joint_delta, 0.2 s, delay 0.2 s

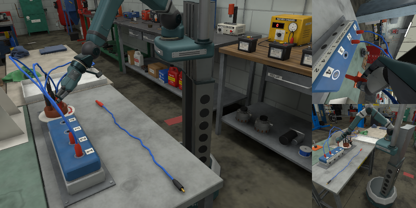R joints -36 48 95 -17 -57, 634 388 1030, 67 -14 -73, 21 98 0, 2, tips 17 35 123, 16 58 124, 7 45 62. Torso joints 767. Base. Camera 415 1296 1414, -17 -88 -45, -98 21 -5

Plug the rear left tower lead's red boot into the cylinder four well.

R499518481525473498t501525489i505475488m500500500 B500500500
